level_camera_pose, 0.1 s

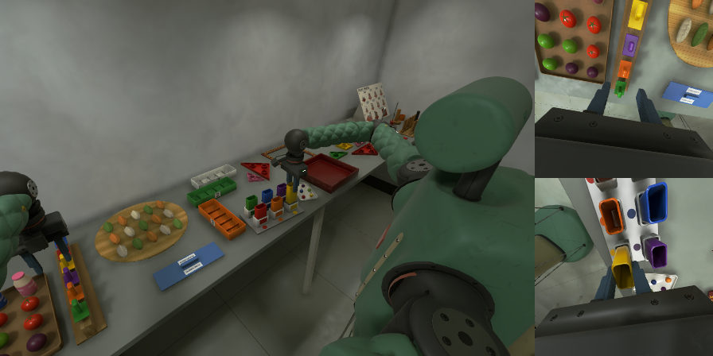R 114 588 858, 0 100 0, -58 0 82, 27. L -515 513 408, 0 100 0, 74 0 67, 46. Base. Camera 1515, 1 54 84, 100 -2 0
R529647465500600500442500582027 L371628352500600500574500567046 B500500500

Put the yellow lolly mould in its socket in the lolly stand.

R529653465500600500441500581022
